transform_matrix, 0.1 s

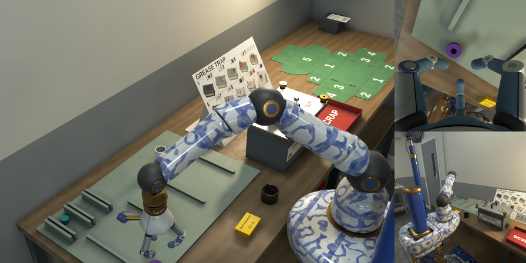R 449 405 80, -1 0 -100, 13 -99 0, 46, tips 0 -31 132, 27 15 132, -27 16 133. Base. Camera -135 978 1057, 50 -64 -59, -79 -61 -1
matrix: 0.991 0.134 -0.008 0.449 0.134 -0.991 0.000 0.405 -0.008 -0.001 -1.000 0.080; gripper: 0.046; thumb: 0.000 -0.031 0.132; index: 0.027 0.015 0.132; middle: -0.027 0.016 0.133
base: 0.000 0.000 0.000

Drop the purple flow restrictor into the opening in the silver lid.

matrix: 0.985 0.172 0.000 0.453 0.172 -0.985 0.004 0.428 0.000 -0.004 -1.000 0.049; thumb: 0.000 -0.031 0.133; index: 0.027 0.015 0.133; middle: -0.026 0.016 0.133
